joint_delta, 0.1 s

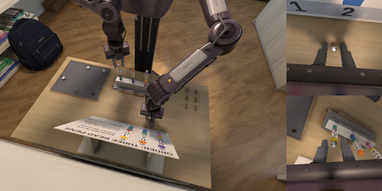R joints 99 25 -109 123 -72 -2 154, 337 -63 248, 0 0 -100, -53 85 0, 28. L joints 74 25 -109 69 -61 -5 -44, 515 159 73, 0 0 -100, 1 -100 -1, 28. Torso joints 736. Base. Camera 799 142 786, -50 -7 -86, -22 97 5

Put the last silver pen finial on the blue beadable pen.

L500502501499503504496472 B500500500
